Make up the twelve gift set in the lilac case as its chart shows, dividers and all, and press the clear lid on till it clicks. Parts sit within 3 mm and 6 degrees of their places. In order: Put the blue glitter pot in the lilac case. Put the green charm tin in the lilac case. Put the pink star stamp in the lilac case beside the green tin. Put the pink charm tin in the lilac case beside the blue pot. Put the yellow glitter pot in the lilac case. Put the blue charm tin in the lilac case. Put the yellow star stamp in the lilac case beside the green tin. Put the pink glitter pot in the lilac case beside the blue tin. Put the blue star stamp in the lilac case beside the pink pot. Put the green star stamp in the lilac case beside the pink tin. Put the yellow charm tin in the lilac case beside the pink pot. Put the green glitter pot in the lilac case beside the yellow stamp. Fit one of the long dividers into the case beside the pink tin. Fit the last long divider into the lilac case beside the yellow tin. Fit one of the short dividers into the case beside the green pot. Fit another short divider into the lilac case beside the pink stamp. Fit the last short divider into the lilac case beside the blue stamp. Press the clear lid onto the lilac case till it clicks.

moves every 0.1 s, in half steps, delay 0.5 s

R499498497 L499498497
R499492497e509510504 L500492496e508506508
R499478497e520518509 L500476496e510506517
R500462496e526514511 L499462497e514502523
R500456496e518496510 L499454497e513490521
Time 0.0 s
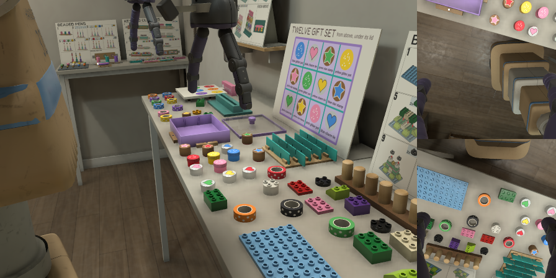C519 R499529397500600500446500584126t500426646i500574647e511444345 L460519478500600500554500416126t500575646i500426647e406437481

R499462497e506480507 L497460497e511480511
R497474497e500480504 L498472495e508482501
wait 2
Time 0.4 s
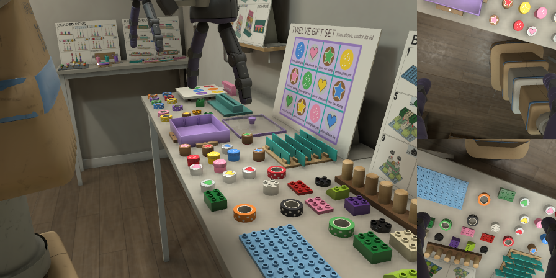C519 R499525397500600500446500584126t500426646i500574647e514446346 L460515478500600500554500416126t500575646i500426647e407438485

hold
hold
hold
R508510477t500512500i500488500e510496482 L505518489501492498500t500488500i500512500e511504500
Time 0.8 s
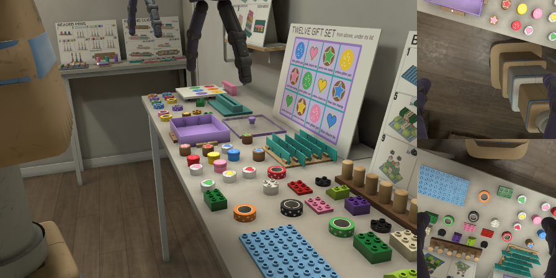C519 R499520397500600500446500584126t500426646i500574647e515443347 L460509478500600500554500416126t500575646i500426647e407435486

R519524456503500499500e519490460 L510542481503482499500e519506497
R533542432t500510499i500490499e527486437 L519570467502472501500t500490499i500511499e533514494
R543554414t500507499i500490499e533500427 L525588461500464500500t500493499i500510499e546532498
R545560404t500506500i500489500e542522422 L529602458499460497500t500494500i500512500e556550502
R545562404t500506500i500488500e543538420 L529606458499458497500t500494500i500512500
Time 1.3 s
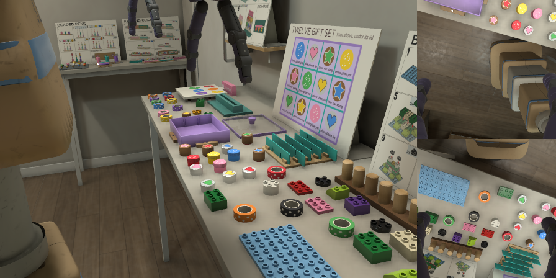C519 R499520397500600500446500584126t500426646i500573647e516443346 L460510478500600500554500416126t500574646i500427647e408435486

R546562402t500506500i500488500 L528606455501456498500t500494500i500513500
R545562404t500507500i500488500 L527604457501458498500t500493500i500512500e563582494
R545562404t500508500i500488500 L527604457501458498500t500492500i500512500e558584492
R545562404t500508500i500488500 L525598461499460497500t500492500i500512500e553580483
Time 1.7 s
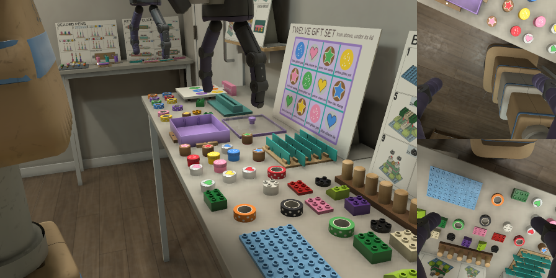C519 R506528385501600501446500584102t500440646i500559647e520441335 L464523473499600501568501427102t500560646i500441646e414438485

R545562404t500508500i500489500 L520580467499468497500t500492500i500510500
R542558411498500499500t500508500i500495500 L514554478502478496500t500492500i500505500
R532544431t500509500i500496500 L507526490502488496500t500490500i500504500
R521528450t500512500 Lt500488500i500502500
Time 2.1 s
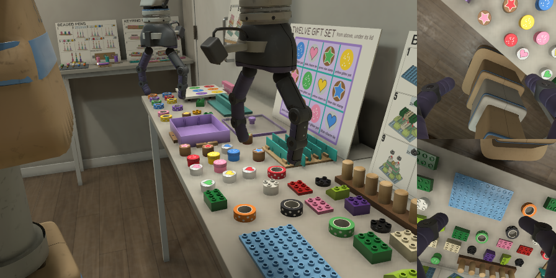C519 R515542365500600501446499584079t500448646i500544647e528450317 L470545464499600501587501450079t500552646i500457646e427451485

R511514474t500507499i500487497 Lt500493499i500513497
Rt500503500i500499500 Lt500497500i500501500
Rt500508499i500490498 Lt500491498i500512497
Rt500502500i500505501 Lt500499500i500495501
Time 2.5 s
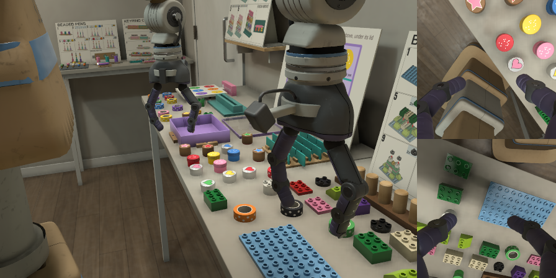C519 R525555346500600501446499584057t500458646i500532647e530460299 L475562457499600500596501471057t500542646i500468647e435464481

Lt500501501
Rt500497501 L496498498
R496496500 L494496498
R496494500
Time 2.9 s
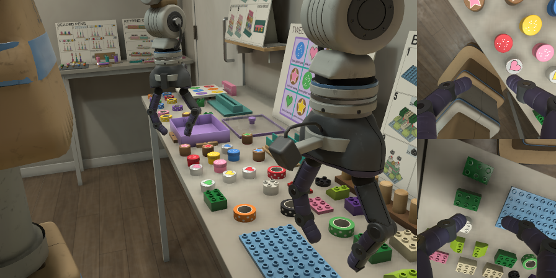C519 R528560339500600500446499584039t500468646i500524645e530463293 L475563457500600501596500473039t500531645i500476645e435465481

R496494500 L496496500
hold
hold
R497496501
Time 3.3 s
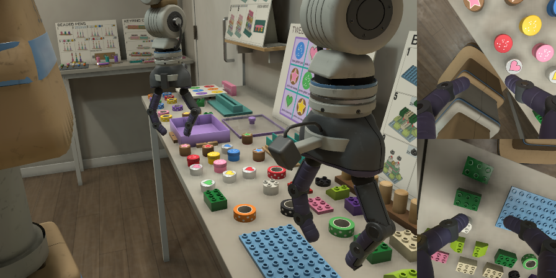C519 R528560339500600500446500584041t500471646i500528646e530463293 L475563457500600501596500473041t500530646i500472646e435465481

B504505493
B513514477
B523525459
B532534445
B537539437
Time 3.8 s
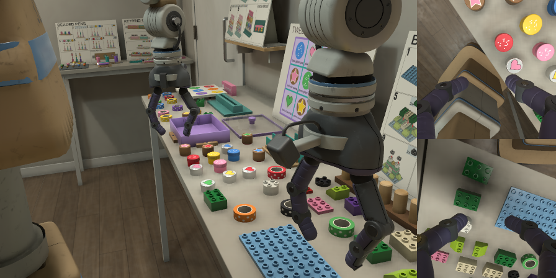C519 R528559339500600500446500584043t500470646i500529646e530463293 L475563457500600501596500473043t500530646i500471646e435465481

B539541434
B534537440
B529531449
B519520467
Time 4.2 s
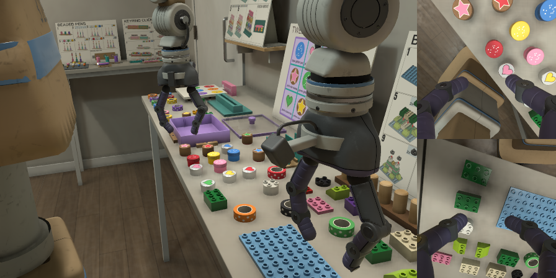C519 R527559339500600501452500588043t500470646i500529646e526463294 L481563460501600501594500467043t500530646i500471646e443465487

hold
hold
hold
hold
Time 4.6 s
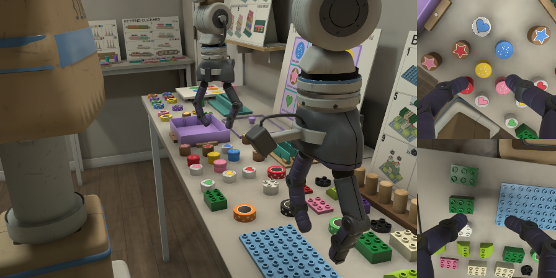C519 R526559343500600500468500595043t500470646i500529646e516463296 L502563470500600500587500451043t500530646i500471646e469465502

hold
hold
hold
hold
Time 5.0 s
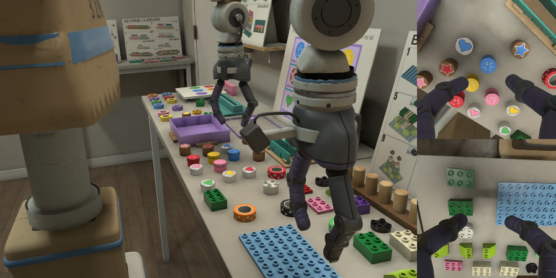C519 R525559343500600500474500596043t500470646i500529646e513463297 L509563471501600501584500446043t500530646i500471646e478465506

hold
hold
L497502501
L498520499
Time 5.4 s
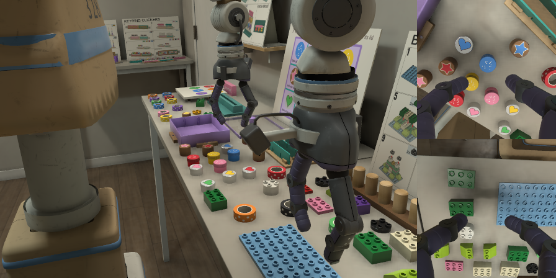C519 R525559343500600500474500596043t500470646i500529646e513463298 L509563471500600501584500446043t500530646i500471646e478465506

L497538497
L497548497
L497550497
L498546499
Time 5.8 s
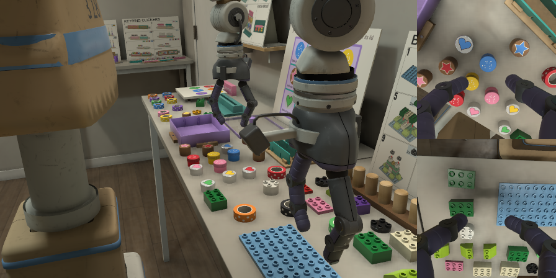C519 R525559343500600500474500596043t500470646i500529646e513463298 L509563471501600501584500446043t500530646i500471646e478465506

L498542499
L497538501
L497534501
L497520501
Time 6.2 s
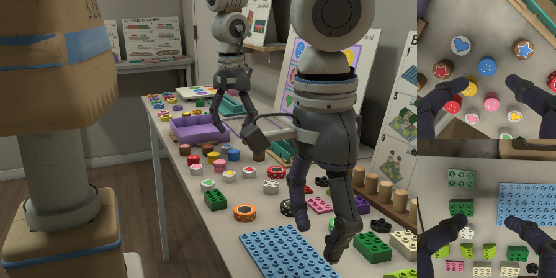C519 R525559343500600500474500596043t500470646i500529646e513463298 L509572470500600501584500446043t500530646i500471646e480472504

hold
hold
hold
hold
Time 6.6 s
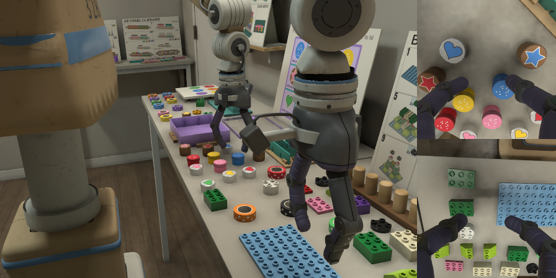C519 R525559343500600500473500596043t500470646i500529646e513463298 L509580470500600501584500446043t500530646i500471646e481477502

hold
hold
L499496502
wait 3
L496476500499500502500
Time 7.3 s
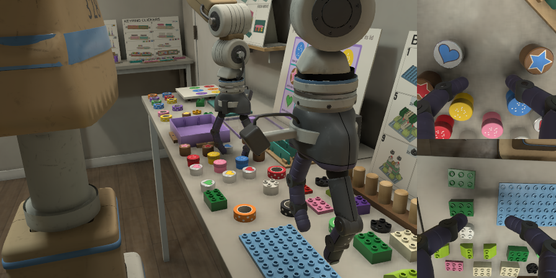C519 R525559343500600500474500596043t500470646i500529646e513463298 L509582470501600501584500446043t500530646i500471646e481479502

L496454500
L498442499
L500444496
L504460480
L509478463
